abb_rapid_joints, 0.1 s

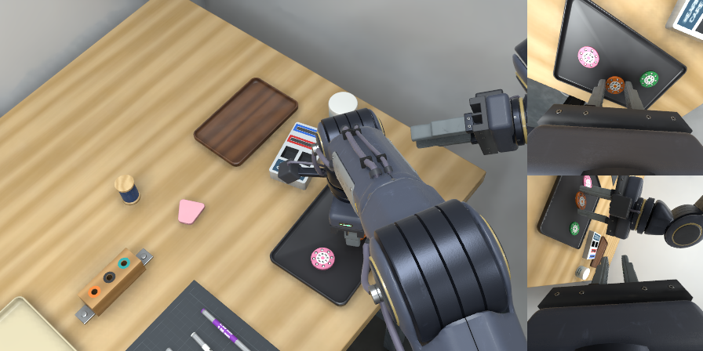R joints -33 50 -83 138 -63 -95 -78, 442 -229 161, 82 47 -32, 11 42 90, 24. L joints -40 64 -7 72 -8 57 63, 477 -116 36, -4 -3 -100, 37 -93 1, 35. Torso joints 536. Camera 240 301 922, 39 -39 -84, -80 -59 -9
T_ROB_R: MoveAbsJ [-32.9,49.9,-83.4,137.6,-63.0,-95.4,-78.2], vmax, fine, tool0;
T_ROB_R: g_MoveTo 23.7;
T_ROB_L: MoveAbsJ [-39.8,64.2,-7.5,71.8,-8.0,57.2,62.9], vmax, fine, tool0;
T_ROB_L: g_MoveTo 34.5;
Set_torso [535.7];

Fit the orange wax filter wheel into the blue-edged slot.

T_ROB_R: MoveAbsJ [-33.0,49.9,-83.3,137.5,-62.9,-95.2,-78.1], vmax, fine, tool0;
T_ROB_L: MoveAbsJ [-36.8,62.6,-4.4,66.8,-4.0,61.4,61.5], vmax, fine, tool0;
T_ROB_L: g_MoveTo 0.0;
